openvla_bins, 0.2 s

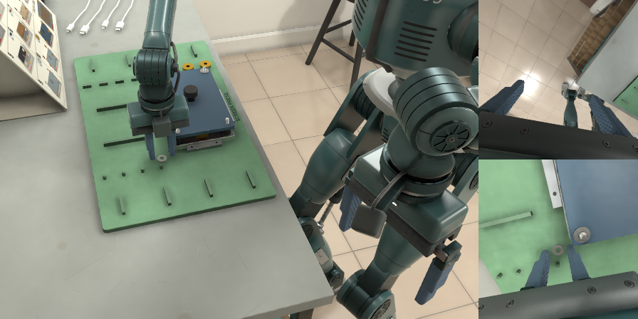R -159 -17 1170, -3 71 70, 96 -18 23, 30. L 165 107 648, -3 72 70, -58 -58 57, 110. Base. Camera 842, 3 -72 -70

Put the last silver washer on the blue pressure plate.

128 132 132 128 128 128 69 128 128 128 128 128 128 255 128 128 128
